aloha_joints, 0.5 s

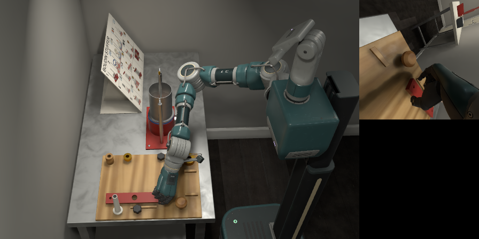R joints 67 31 -92 107 46 -54 -15, 502 38 53, 45 -21 -87, 3 97 -22, 30, tips 15 15 124, 15 78 125, 6 43 74, -10 40 66, -21 39 60. Torso joints 685. Base. Camera 518 886 1428, -7 -66 -75, -99 11 0
[1.161, 0.544, -1.614, 1.862, 0.801, -0.934, -0.255, 0.32, 0.015, 0.015, 0.124, 0.015, 0.078, 0.125, 0.006, 0.043, 0.074, -0.010, 0.040, 0.066, -0.021, 0.039, 0.060, 0.685, 0.000, 0.000, 0.000]

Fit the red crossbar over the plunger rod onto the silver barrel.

[1.120, 0.529, -1.627, 1.828, 0.742, -0.915, -0.241, 0.08, 0.016, 0.027, 0.123, 0.016, 0.065, 0.124, 0.006, 0.043, 0.073, -0.010, 0.040, 0.065, -0.021, 0.039, 0.059, 0.685, 0.000, 0.000, 0.000]
